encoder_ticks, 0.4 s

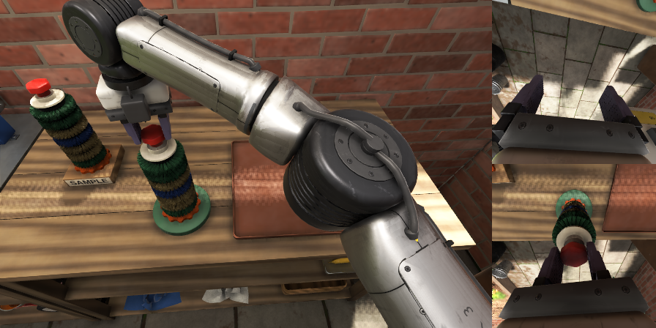R joints 104 -14 -81 43 95 -103 -131, 573 144 282, 0 0 -100, 18 -98 0, 41. L joints 137 78 -100 120 118 -116 48, 330 400 346, 0 0 -100, 0 -100 0, 94. Torso joints 232. Camera 237 -5 577, 64 -4 -77, -6 -100 0
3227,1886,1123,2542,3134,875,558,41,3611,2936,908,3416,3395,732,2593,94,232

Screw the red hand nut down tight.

3224,1886,1129,2542,3126,872,840,31,3611,2936,908,3416,3395,732,2593,94,232
